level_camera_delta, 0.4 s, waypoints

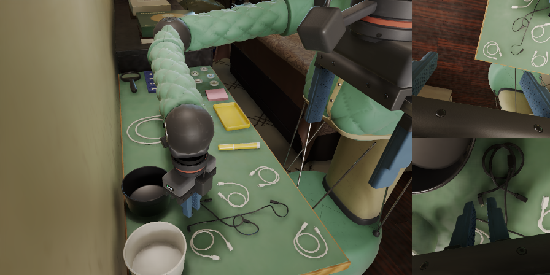R -25 490 407, 0 100 0, 63 0 78, 16. L 160 191 258, 0 100 0, -26 0 97, 110. Camera 514, 1 59 81, 100 -1 0

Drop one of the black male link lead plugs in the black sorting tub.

R500510500 L500500500500500500500
